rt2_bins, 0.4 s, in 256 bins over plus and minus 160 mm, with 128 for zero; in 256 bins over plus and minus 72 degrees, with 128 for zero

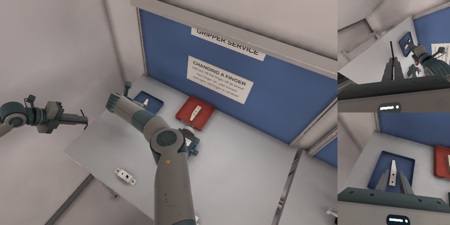R 831 88 34, 60 -14 -79, -22 -98 0, 34. L 630 278 135, 50 -50 -71, 50 -50 71, 5. Base. Camera 215 -200 906, 57 14 -81, 22 -97 -1

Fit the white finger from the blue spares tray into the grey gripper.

0 129 127 123 128 128 128 188 128 128 128 128 128 128 255 128 128 128
